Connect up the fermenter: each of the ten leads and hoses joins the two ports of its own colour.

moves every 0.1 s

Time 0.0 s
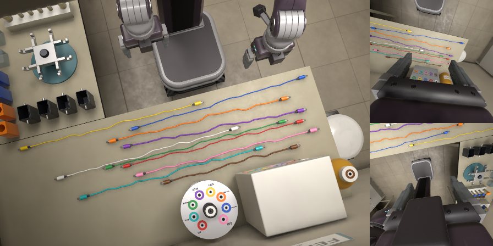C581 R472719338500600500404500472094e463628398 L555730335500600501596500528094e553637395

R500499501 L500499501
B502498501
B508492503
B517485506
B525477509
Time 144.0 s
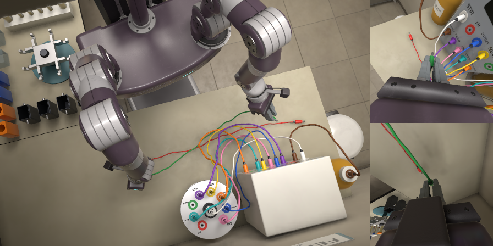C581 R459784246481597487495486401012e458666277 L573784302547577458452483414012e543672330

R552454478497510471500e482471523 L471461470491525496500
R552453478497510471500 L472466466491525494500
R552454478497509471500e490490514 L474472463491524494500e493490501
R554454477497509472500e491489514 L475477458491524494500e498495491
R556457476496509471500e495496508 L475485454492524494500e499503488
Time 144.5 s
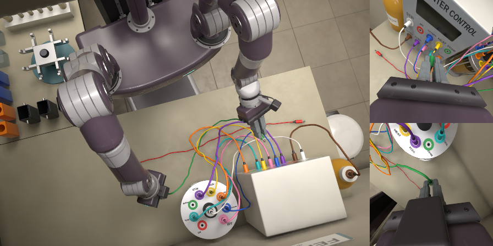C581 R486760235527595482471490405012e451655288 L560770282531565430419479445012e536664336

R558470476497509471500e497497505 L476502452496525494500e502513482
R555487477497509472500e508511485 L480517456500523496500
R540511482498507478500 L487530468501518498500
R521529489498505485500 L495535481500512500500
R508531496 L499530491500506500500
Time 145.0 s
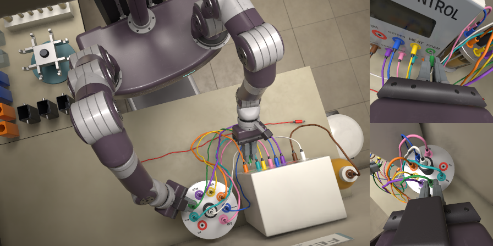C581 R506763227557578474458500409012e455661281 L553782265510563423405483473012e540675324

R503523499 L500520497
R500511502 L499509500
L499503501
R500500501
R500500500500500499500 L500500500500501500500
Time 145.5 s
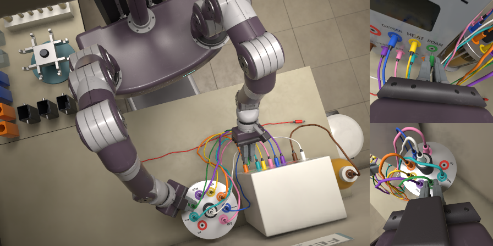C581 R507768227558577473458500409012e457665277 L553786265510563423405483474012e542681320

hold
L500499501
hold
hold
hold
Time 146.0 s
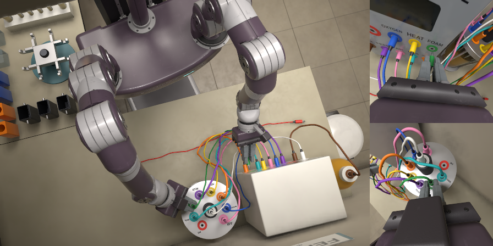C581 R507768226558577473458500409012e457665276 L553786265509563423405483474012e542681320

R500503502499500499500 L502499498
R500507502 L504499496
R499508502499500499500 L503499495501501500500
R499507501 L502499495
R499507501 L502499494500500500500
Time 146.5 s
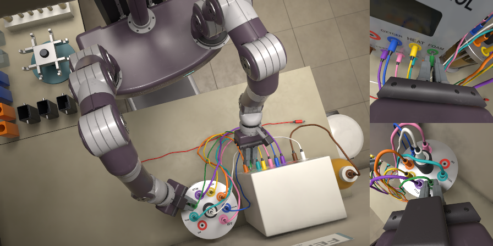C581 R507771226559576472458500409012e457667275 L555786262508564424405483475012e543681320

R499507502 L501499493
L501499495
hold
hold
hold
R499504501501500501500 L501498496
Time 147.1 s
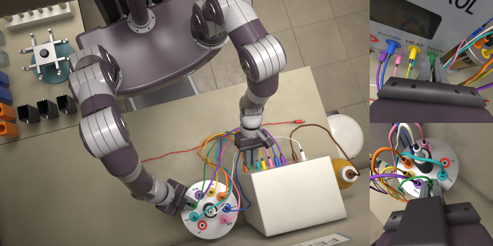C581 R507772226559575472458499409012e458669274 L555786260508564424405483475012e543681319

R499507500501500502500 L502498492498500499500
R499510500502500502500 L503497488497500499500
R499512499503500503500 L504496484496499499500
R499513499 L505496482496499499500
R499513499503500503500 L505495483
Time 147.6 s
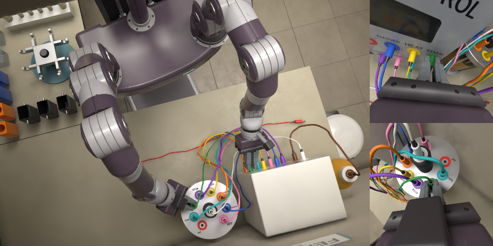C581 R507774226559576472458500409012e458671272 L555786259508564424405483475012e543682318

L506495482495499498500
L505495482495499498500
hold
hold
R500508500501500502500 L504497488497499500500
R500503501500500501500 L502498494498499500500
